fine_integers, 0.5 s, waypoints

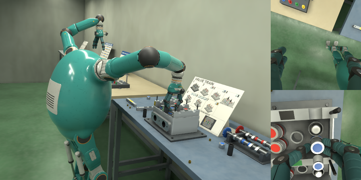R 295 -479 1002, -4 0 -100, -96 27 4, 22, tips 0 -19 145, 12 21 146, -12 21 146. L 337 429 1256, 0 0 -100, 0 -100 0, 126, tips 0 75 145, 12 -74 147, -12 -74 147. Base. Camera -670 -1289 1400, 62 74 -24, 78 -63 7
29507,-47907,100211,18821,-24718,-429,2211,0,-1857,14518,1151,2052,14597,-1152,2075,14612,33679,42923,125588,31398,11,47,12610,0,7513,14545,1151,-7405,14655,-1152,-7406,14654,0,0,0

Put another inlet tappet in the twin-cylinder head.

29704,-47587,100086,18695,-24555,-588,727,0,-1362,14366,1152,1556,14474,-1152,1611,14495,33704,42941,125580,31396,12,45,12610,0,7513,14545,1151,-7405,14655,-1152,-7406,14654,19,-3,5
